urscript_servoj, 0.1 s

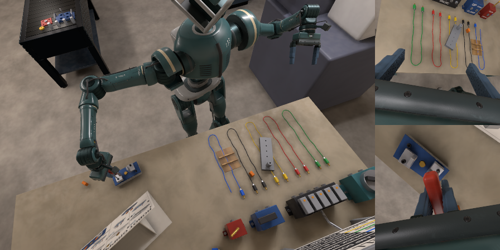R joints 87 113 -93 89 -89 84 -71, 218 -660 148, 1 0 -100, 74 -67 1, 16. L joints -11 60 53 133 -80 91 10, 343 339 321, 58 -45 -68, -42 -88 23, 110. Torso joints 486. Base. Camera 667 -466 1025, -45 22 -87, 56 83 -7
servoj([1.5152, 1.9659, -1.6196, 1.5620, -1.5473, 1.4603, -1.2424]) # right
rq_move(218) # right
servoj([-0.1928, 1.0426, 0.9170, 2.3238, -1.3959, 1.5927, 0.1813]) # left
rq_move(0) # left
set_torso([0.486])
set_base([0.000, 0.000, 0.0000])

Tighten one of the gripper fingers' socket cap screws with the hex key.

servoj([1.4957, 1.9661, -1.6070, 1.5575, -1.5331, 1.4585, -1.7453]) # right
rq_move(255) # right
servoj([-0.1919, 1.0438, 0.9181, 2.3228, -1.3943, 1.5934, 0.1821]) # left
set_base([0.000, 0.000, -0.0001])
